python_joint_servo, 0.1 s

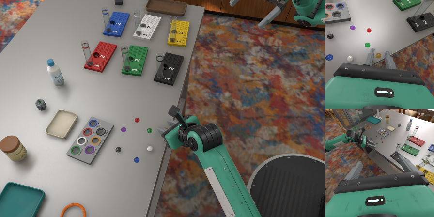R joints 45 33 -21 130 -109 83 2, 525 -100 1135, 45 73 -52, 87 -49 6, 110. L joints 25 41 -31 112 -142 59 16, 647 220 875, 68 -33 -65, -43 -90 1, 32. Torso joints 624. Camera 442 692 1692, 24 -53 -81, -91 -42 0
right.servo_j([0.792, 0.581, -0.371, 2.267, -1.906, 1.446, 0.037])
right.gripper.move(0.110)
left.servo_j([0.437, 0.713, -0.545, 1.950, -2.486, 1.036, 0.275])
left.gripper.move(0.032)
torso.move(0.624)

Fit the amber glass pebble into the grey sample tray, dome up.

left.servo_j([0.432, 0.715, -0.545, 1.944, -2.486, 1.027, 0.271])
